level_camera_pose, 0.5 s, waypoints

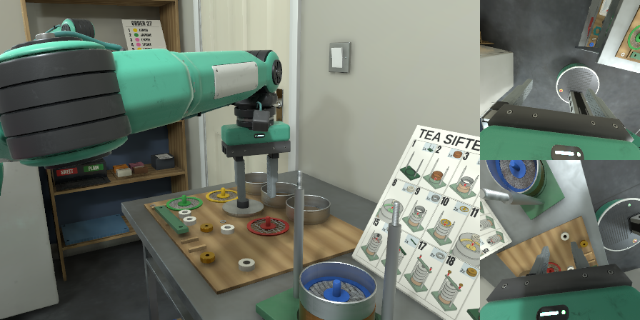R 25 243 680, 1 100 0, -97 1 -24, 44. L -475 144 1245, 0 100 0, 51 0 -86, 110. Base. Camera 419, -1 26 97, 100 2 0
R506561420501600500403501476044 L381536561500600500551500414110 B500500500

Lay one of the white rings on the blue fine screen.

R501590427500600500404500473044
